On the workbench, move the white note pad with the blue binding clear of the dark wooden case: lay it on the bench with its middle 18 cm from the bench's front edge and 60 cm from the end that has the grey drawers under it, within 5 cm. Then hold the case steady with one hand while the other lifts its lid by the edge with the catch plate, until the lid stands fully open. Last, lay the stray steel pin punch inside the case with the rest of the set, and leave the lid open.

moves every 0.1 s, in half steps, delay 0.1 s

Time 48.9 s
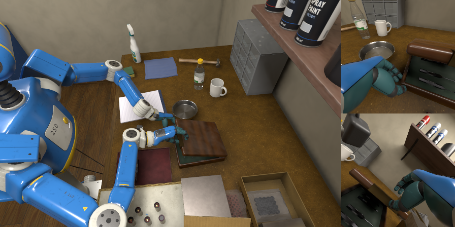C550 R501679370563577511576436514030t515524625i521569626m504569625e446645278 L491714403534578448435479427020t514472624i521436626m504436625e408663476

R555422509500496496500t501504499e510456505 Lt501493498i500507498m500501499
R561426508500496496500e509462507
R568432508e510468515
R573440510503498497500e512470519
R575446511502496495500t500502500e511474523
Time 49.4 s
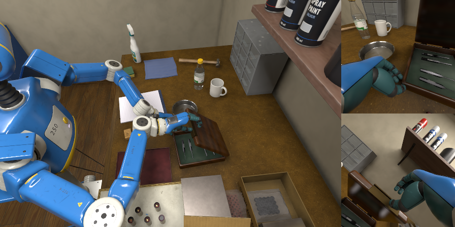C550 R516661372565575512574434515027t516526624i521569626m504569625e449634280 L491714402534578448435479427016t514469624i521439625m504438624e408663475

R578452513t500501500e513480527
R584458512501498497500e514484535
R587466513501498497500e516488541
R589472513500496496500t500499501e514492542
R584480512500496496500t500498501e513500544
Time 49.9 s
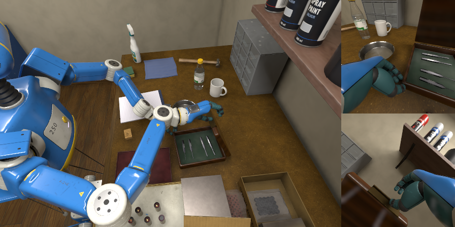C550 R536649376566573515572432516026t515527624i521569626m504569625e452628287 L491713402534578448435479427014t514468623i521440625m504438624e408662475

R580484512502498495500e512498547
R568494510502498495500t499497501
R559498507
R547500505t499497500
R537500503
